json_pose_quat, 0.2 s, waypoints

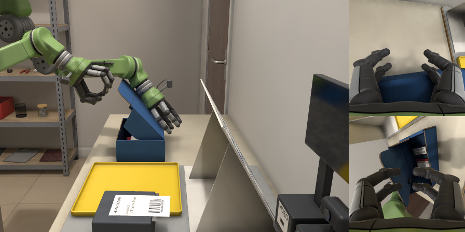R 409 -44 202, 77 1 -63, -61 28 -74, 22, tips 19 -19 131, 18 19 130, -18 19 130, -18 -19 131. L 623 33 74, 61 -20 -76, -12 -98 16, 71, tips 18 43 146, 18 -44 146, -18 -44 146, -18 44 146. Base. Camera 582 -1134 456, 4 96 -29, 100 -3 1
{"right": {"position": [0.409, -0.044, 0.202], "rotation": [0.345, -0.544, 0.722, -0.253], "gripper": 0.022, "thumb": [0.019, -0.019, 0.131], "index": [0.018, 0.019, 0.130], "middle": [-0.018, 0.019, 0.130], "ring": [-0.018, -0.019, 0.131]}, "left": {"position": [0.623, 0.033, 0.074], "rotation": [0.095, 0.939, -0.029, 0.330], "gripper": 0.071, "thumb": [0.018, 0.043, 0.146], "index": [0.018, -0.044, 0.146], "middle": [-0.018, -0.044, 0.146], "ring": [-0.018, 0.044, 0.146]}, "base": [0.000, 0.000, 0.000]}

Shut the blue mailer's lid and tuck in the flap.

{"right": {"position": [0.432, -0.022, 0.224], "rotation": [0.307, -0.631, 0.650, -0.293], "thumb": [0.019, -0.018, 0.130], "index": [0.018, 0.020, 0.130]}, "left": {"position": [0.623, 0.033, 0.073], "rotation": [0.095, 0.938, -0.028, 0.332], "index": [0.018, -0.044, 0.147]}}
